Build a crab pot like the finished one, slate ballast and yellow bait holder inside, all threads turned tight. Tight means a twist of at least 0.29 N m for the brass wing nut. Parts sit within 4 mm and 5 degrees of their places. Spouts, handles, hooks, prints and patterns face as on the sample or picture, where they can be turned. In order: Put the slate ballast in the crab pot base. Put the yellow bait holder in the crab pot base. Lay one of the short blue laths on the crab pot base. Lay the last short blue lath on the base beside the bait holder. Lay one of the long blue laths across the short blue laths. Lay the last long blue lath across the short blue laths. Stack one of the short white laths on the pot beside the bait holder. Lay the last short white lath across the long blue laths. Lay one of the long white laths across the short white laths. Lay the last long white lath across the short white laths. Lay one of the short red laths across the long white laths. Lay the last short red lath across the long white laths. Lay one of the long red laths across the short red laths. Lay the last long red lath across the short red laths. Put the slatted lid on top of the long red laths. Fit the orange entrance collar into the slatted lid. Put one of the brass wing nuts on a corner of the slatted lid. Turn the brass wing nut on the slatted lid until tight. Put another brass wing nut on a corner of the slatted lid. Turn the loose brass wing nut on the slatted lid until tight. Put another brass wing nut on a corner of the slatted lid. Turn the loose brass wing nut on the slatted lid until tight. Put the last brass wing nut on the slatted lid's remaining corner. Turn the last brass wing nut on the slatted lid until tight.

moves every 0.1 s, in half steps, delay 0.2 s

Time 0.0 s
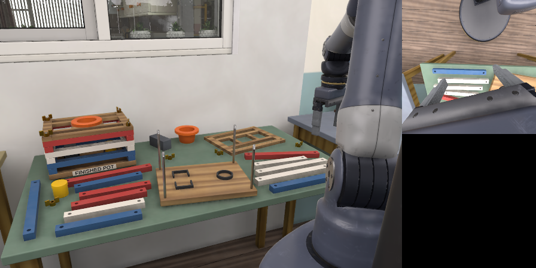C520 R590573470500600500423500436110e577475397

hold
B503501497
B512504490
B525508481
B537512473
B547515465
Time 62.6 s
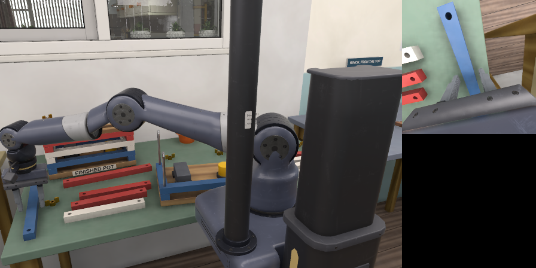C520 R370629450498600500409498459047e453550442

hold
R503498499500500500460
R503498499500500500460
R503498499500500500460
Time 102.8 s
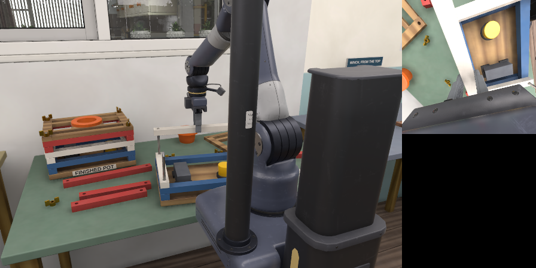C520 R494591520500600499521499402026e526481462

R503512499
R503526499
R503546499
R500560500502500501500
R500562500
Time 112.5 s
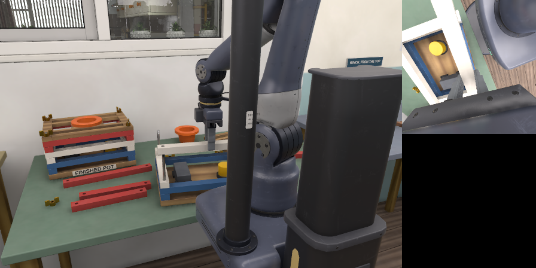C520 R505588471500600500521500402026e549474425

R500510500
R500510500
R502508501
hold
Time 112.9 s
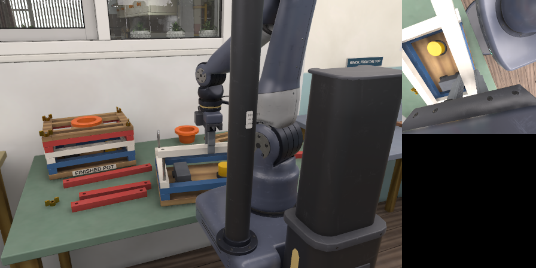C520 R505590471500600500521500402026e547474427

hold
hold
R500512500
R500528500
R501546498
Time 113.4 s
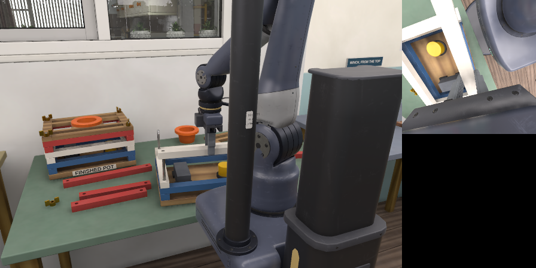C520 R505591471500600500521500402026e547474427

R503558499
R502560501
R502554501
R501540498
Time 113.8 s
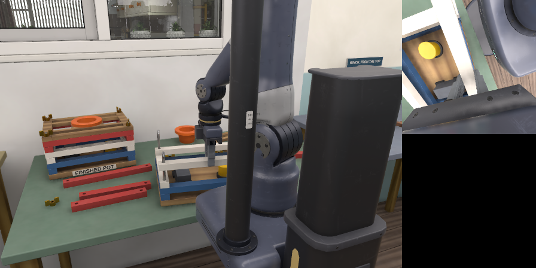C520 R505602471500600500521500402026e539474435

R501524498500500500511
R500510500
hold
hold
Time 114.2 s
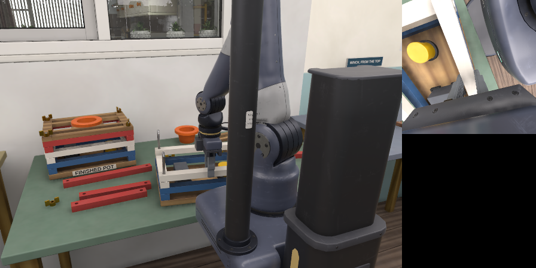C520 R505610470500600500521500402026e530476444

hold
hold
R500484500
R497464501
R486442504
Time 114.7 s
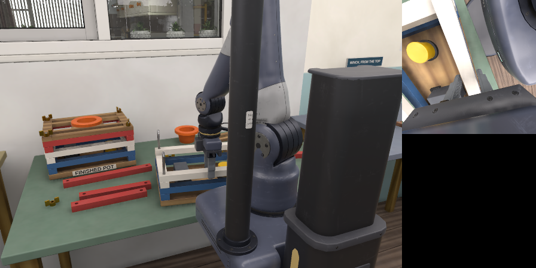C520 R505610470500600499521499402037e530476445

R468430510500498500500
R433448523500496500500
R403478532500494500500
R388506536498492499500
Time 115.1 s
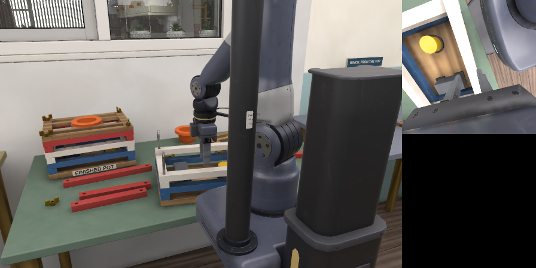C520 R501599471500600500521500402037e538474436

R385520534500492500500
R383526524499492502500
R381528511499492502500
R381528498500492500500
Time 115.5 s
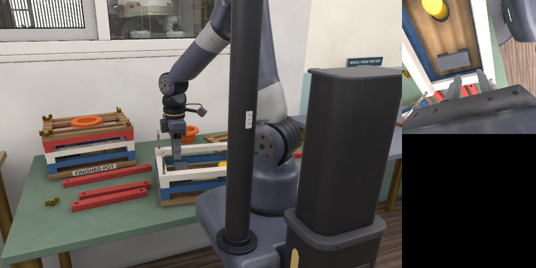C520 R475598479501600500527500404037e524477446

R384528484502490501500
R384530472501490503500
R390528464499492502500
R403526462499492502500
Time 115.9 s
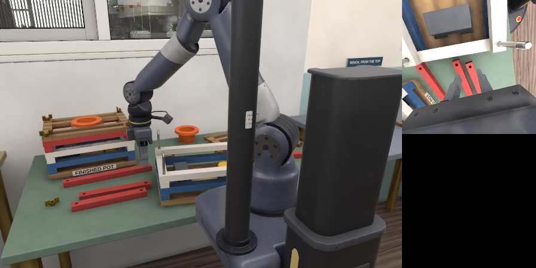C520 R449604477501600500534500406037e504485452

R417522460501492503500
R440516468499494502500
R461510479499496502500
R482504491
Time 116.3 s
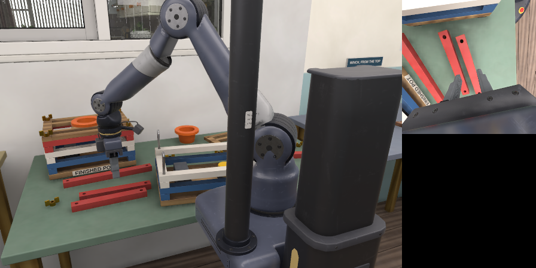C520 R429610468501600500539500408037e489494450

hold
hold
hold
hold
hold
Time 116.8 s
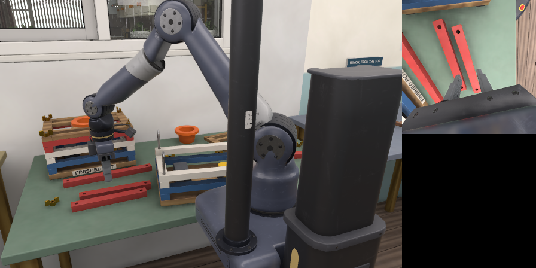C520 R425611466501600500540499408037e485496449

R504498500
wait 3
R502514501
R502530501
R503550499
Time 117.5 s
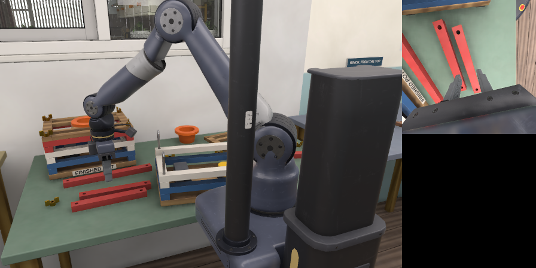C520 R425611466500600500540499408037e485496449

R503564499
R503568499
R502558501
R502542501
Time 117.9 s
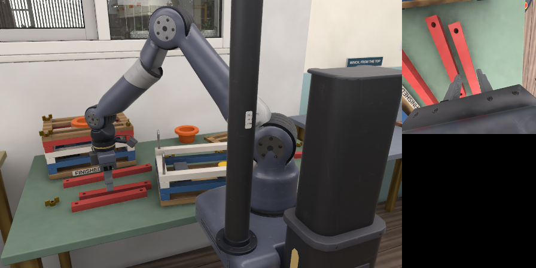C520 R425619466501600500540499408037e480501451

R502530501
R501514498
R501504498
hold
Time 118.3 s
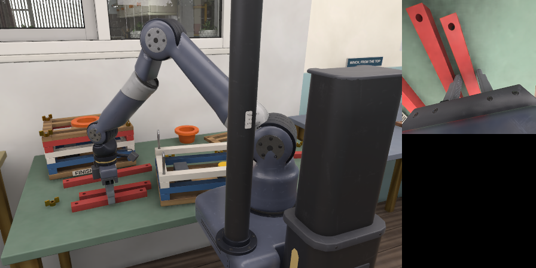C520 R425631467501600500540499408037e475507452

R502498501500500500462
hold
hold
R503498499
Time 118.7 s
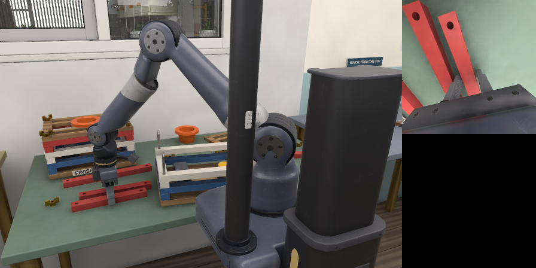C520 R425632467501600500540499408036e475507452

hold
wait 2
R502482501
R502460501
R503428499
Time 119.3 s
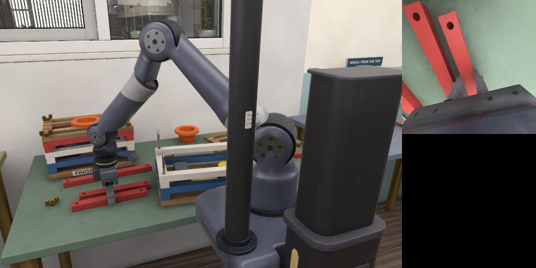C520 R425632467501600500540499408026e475507452

R503402499
R506380501500496500500
R512376507500490500500
R532384517500470500500
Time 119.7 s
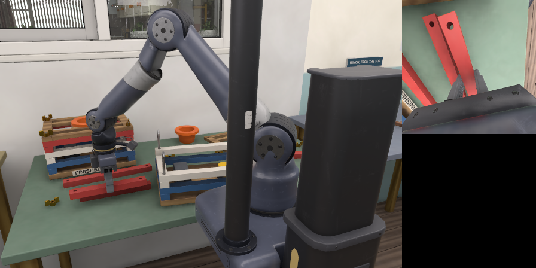C520 R425621467500600500540499408026e482500450

R554398526500448500500
R570422535500434500500
R575446538501428498500
R576460540501426498500
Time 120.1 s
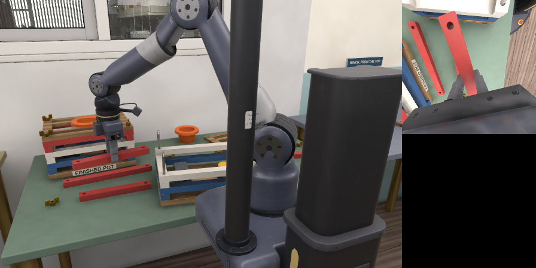C520 R432594470500600500559500419026e498487448

R576462540500424500500
R577464539500424500500
R575468538500426500500
R572482536500432500500
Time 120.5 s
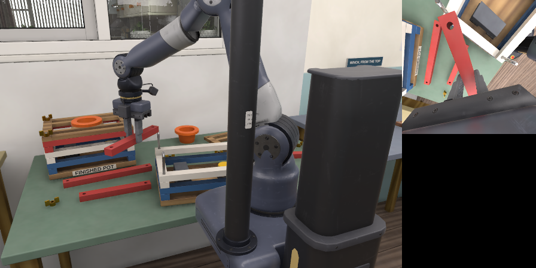C520 R448584479500600499593500462026e512481447

R563500531501440498500
R541518522501460498500
R519528510500480500500
R508522502
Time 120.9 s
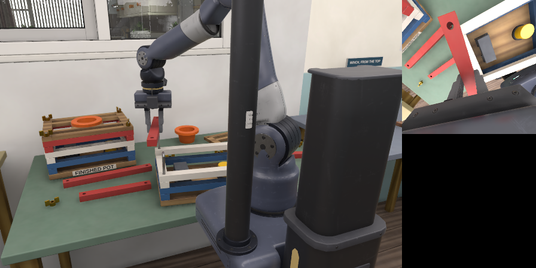C520 R462580486500600499599500512026e521478447

hold
hold
hold
R500500500502500501500
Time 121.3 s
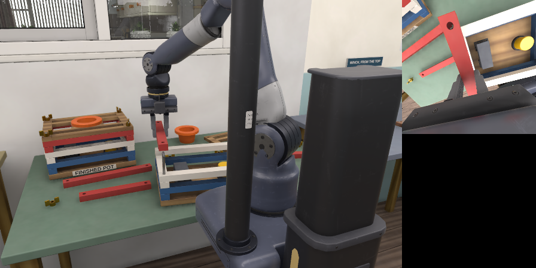C520 R465584488500600499598500521026e521478448

R500506500
R503510499
R503510499
R502510501
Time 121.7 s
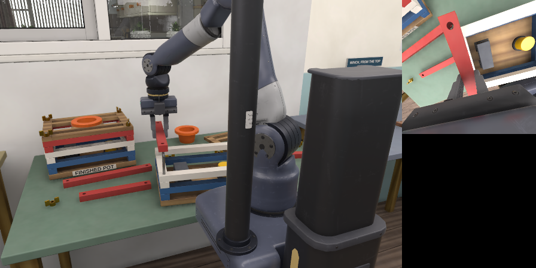C520 R464585488500600500598500521026e520478448

R502510501
R502510501
R501508498
R501510498
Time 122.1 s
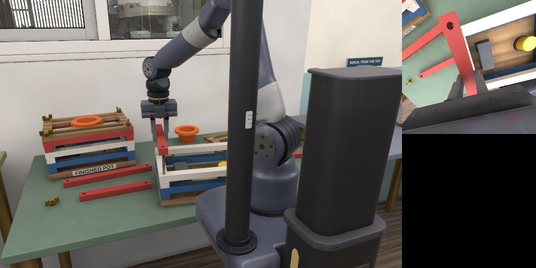C520 R465588488500600500598500521026e519479449

R503510499
R502510501
hold
hold
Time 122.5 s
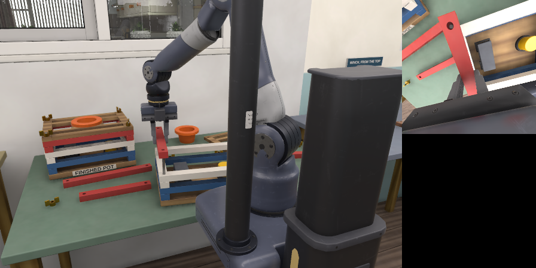C520 R465590488500600500598500521026e518479450

R503498499
hold
R503500499
R503512499
R502528501
R502546501
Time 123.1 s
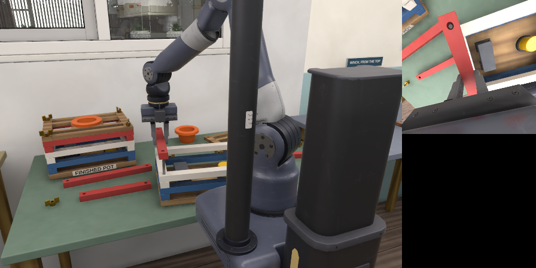C520 R464591488500600500598500521026e517479450

R503556499
R503546499
R503532499500500500511
R503516499
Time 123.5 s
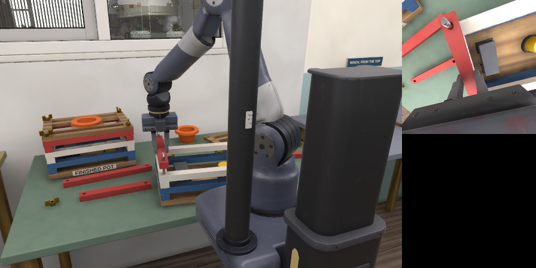C520 R465599488500600500598500521026e512482454

hold
hold
hold
hold
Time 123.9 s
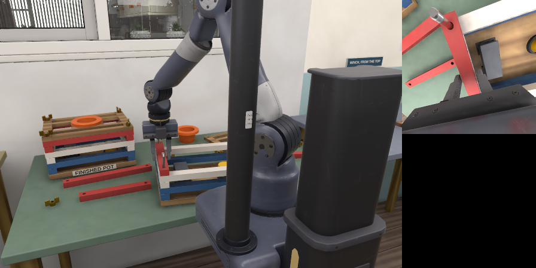C520 R465605488500600500598500521037e510483456

R502482501
R502462501
R498434499500504500500
R492416498500510500503
R470434493500534500500
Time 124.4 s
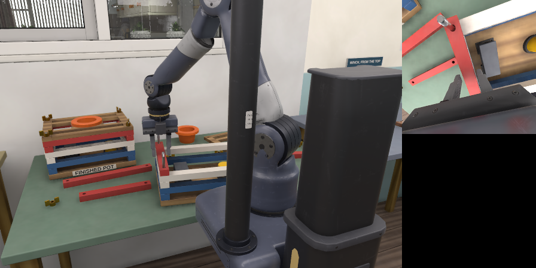C520 R465599488500600500598500520037e512482454

R448470488500558500500
R434510488500570500500
R432536487500570500503
R432550487499572502500
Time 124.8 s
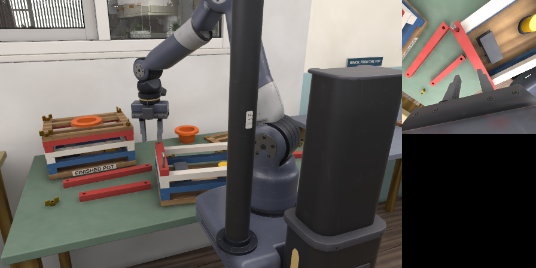C520 R456588486500600500599500490040e515480450

R434552488499572502500
R435552486500574500500
R433552485500572500503
R439548488499566502500
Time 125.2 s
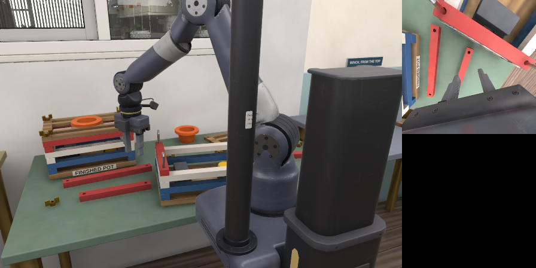C520 R442599483501600500580499440043e501487453

R448542491499558502500
R464530492501544503500
R476518494502528501500
R490506497500514500500
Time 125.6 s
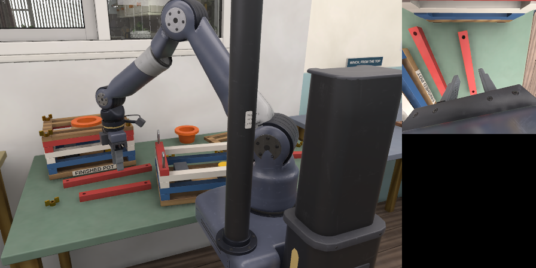C520 R429609480501600499545499411046e489496456

R498500499
hold
hold
R503512499
R502530501
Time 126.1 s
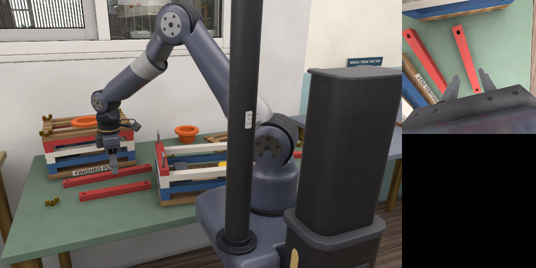C520 R426611480501600500536499407046e486498456

R502552501
R503564499
R503566499
R501558498
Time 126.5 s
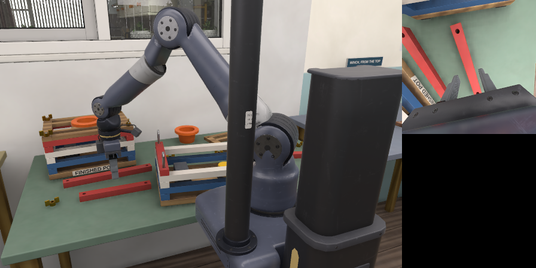C520 R426615480501600500537499407046e483501457

R500544500
R503530499
R503514499
R503504499
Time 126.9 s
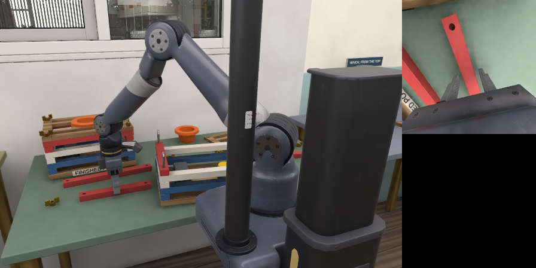C520 R426630480501600500537499407046e477508459

hold
R502498501499500502460
R502498501499500502460
R503498499500500500460
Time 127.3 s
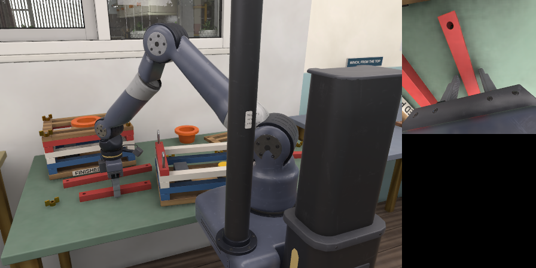C520 R426632480501600500537499407046e476509460

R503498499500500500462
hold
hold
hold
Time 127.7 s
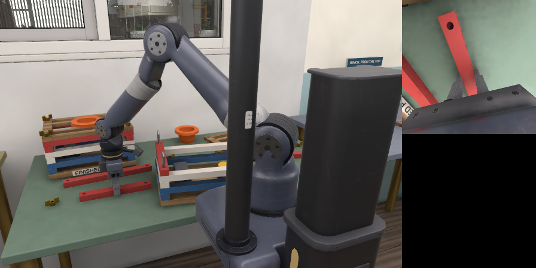C520 R426632480500600499537499407027e476509460

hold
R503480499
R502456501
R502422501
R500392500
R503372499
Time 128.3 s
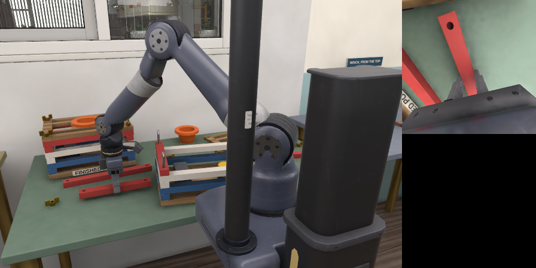C520 R426628480500600499537499407026e478507459

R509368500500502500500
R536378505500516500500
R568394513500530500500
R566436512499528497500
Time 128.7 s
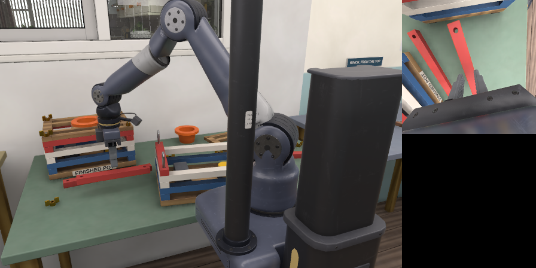C520 R427602480500600499536499407021e490494454

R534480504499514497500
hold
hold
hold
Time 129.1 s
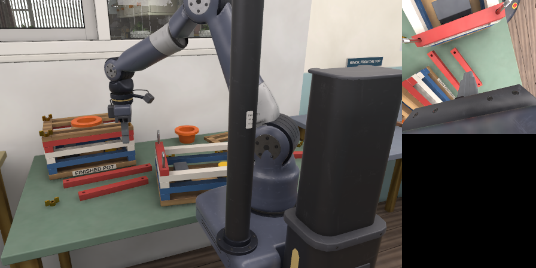C520 R438588482500600499520499402000e502486452

R495510502500496500510
R485526503500490500524
R472550506500480500500
R462566507500472500531
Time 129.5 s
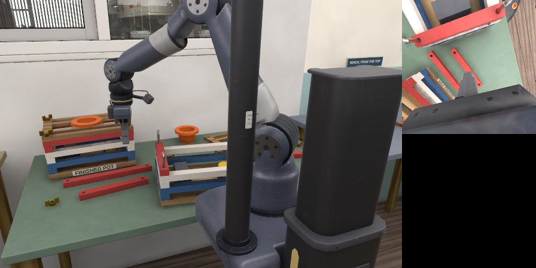C520 R438588482501600499520499402000e501486452

R457572509501470503500
R457572509501470503519
R467556507500478500500
R479534505500486500500
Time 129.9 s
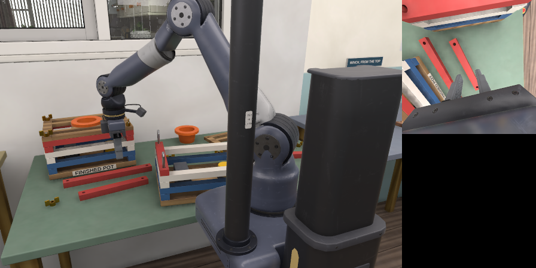C520 R429602484501600499538499408037e491494456

R492514502
R500502500501498503500
hold
hold
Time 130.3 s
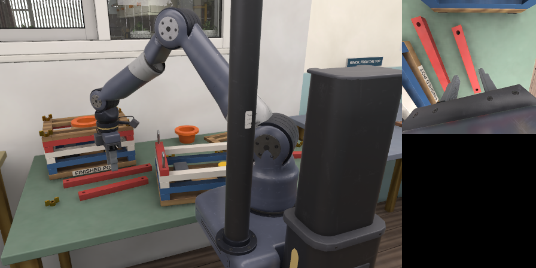C520 R424611485501600499549499413047e484501458

R503512499
R503530499
R501552498
R501566498
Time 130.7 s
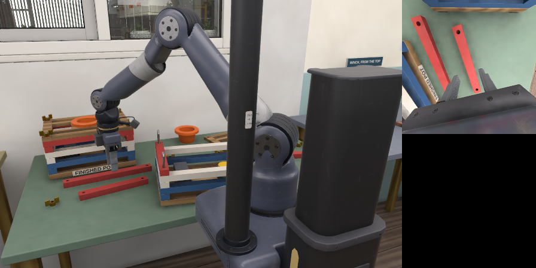C520 R424612485500600500549500413047e484501459

R503566499
R503558499
R502542501500500500500
R502528501
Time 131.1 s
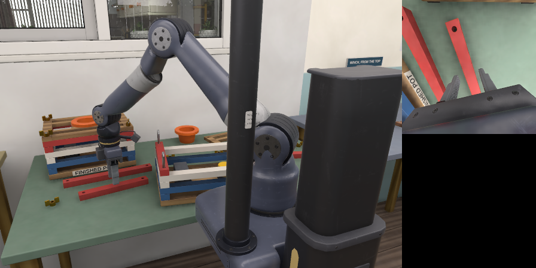C520 R424625485500600499549499413047e479507461

R503514499
hold
hold
R502498501500500500460
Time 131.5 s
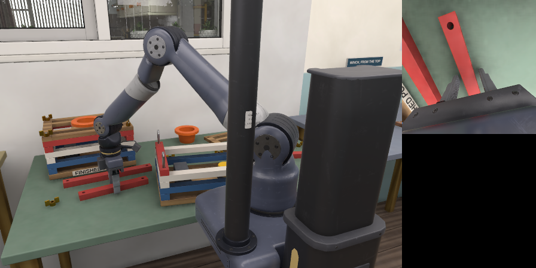C520 R424632485500600499549499413047e476511462

R502498501500500500460
R503498499500500500460
R501498498500500500465
hold
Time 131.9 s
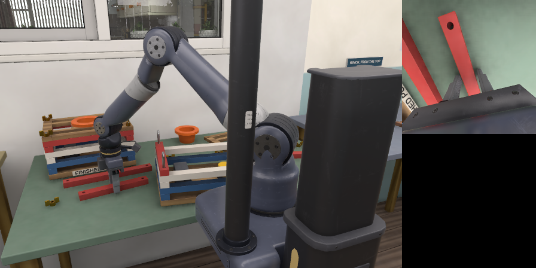C520 R424632485501600499549499413034e476511462

hold
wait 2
R503482499
R503460499
R503430499
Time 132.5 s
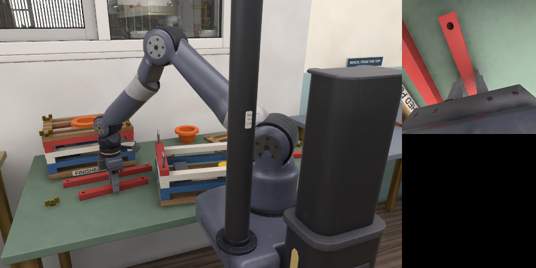C520 R423632485501600499549499413026e476512462

R502404501
R503384499
R504374500500502500500
R521376502500510500500
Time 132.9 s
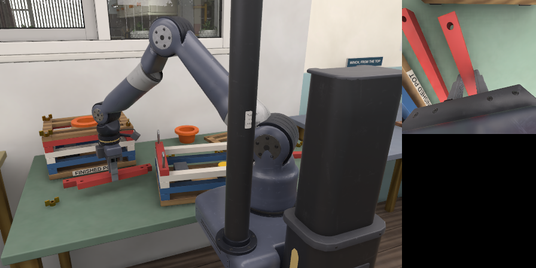C520 R424621485500600499549499413026e481504460

R545386506500520500500
R580416511500536500500
R608450514500552500500
R624470518500560500500
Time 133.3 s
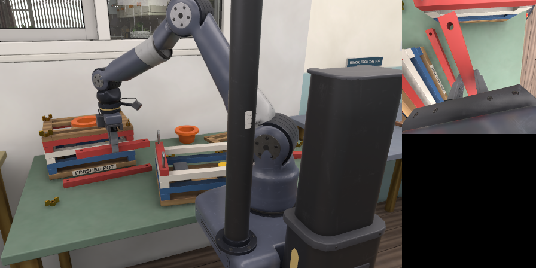C520 R428592485500600500542500409026e494491455

R627480518499560497500
R628484518499560497500
R628486518501562498500
R631486518500562500500
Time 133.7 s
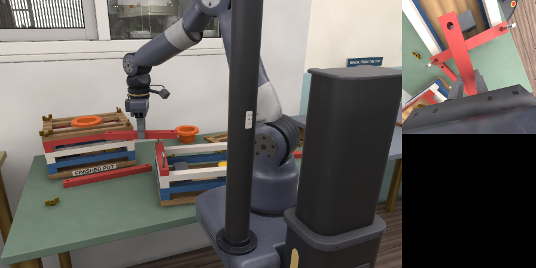C520 R449585489500600500508500400026e513481451

R628486518500562500500
R628484518501562498500
R630484519501562498500
R630484519501562498500
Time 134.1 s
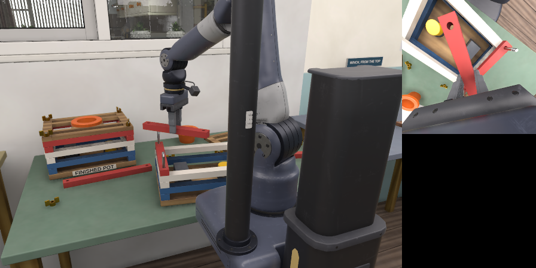C520 R480582494499600499458499409026e529476445

R628486518499560497500
R630486519499562497500
R625490521501560498500
R615504518501554498500
